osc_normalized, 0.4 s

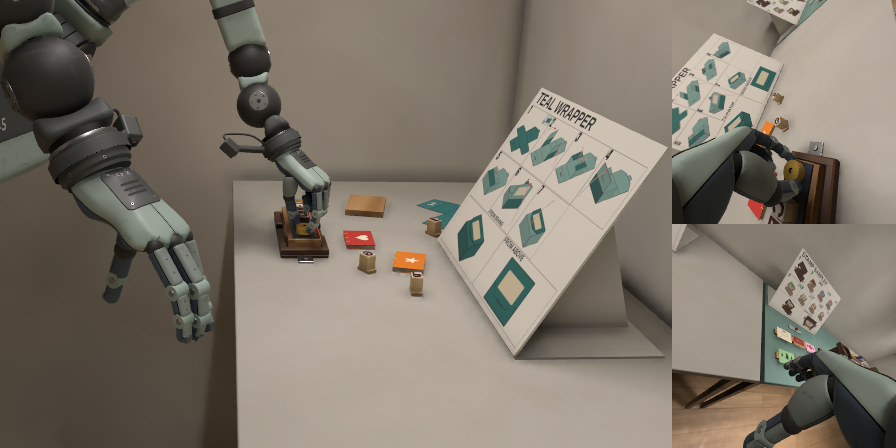R 483 -380 175, 0 0 -100, 94 -34 0, 81, tips 13 -10 103, 18 89 104, 3 90 105, -11 90 102. L 467 245 47, 0 0 -100, -95 30 0, 9, tips 7 -24 104, 19 -53 105, 5 -37 59, -8 -35 53. Base. Camera 738 -972 461, -17 93 -31, 98 19 4

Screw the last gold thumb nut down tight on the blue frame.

[0.000, 0.000, 0.000, 0.000, 0.000, 0.000, -1.00, 0.000, 0.000, 0.000, 0.000, 0.000, 0.000, 0.000, 0.000, 0.000, 0.000, 0.000, 0.000, 0.000, 0.000, 0.000, 0.000, 0.000, 0.000, 0.98, -0.054, 0.071, 0.022, 0.045, -0.063, 0.030, 0.000, 0.000, 0.000, 0.000, 0.000, 0.000, 0.000, 0.000, 0.000]
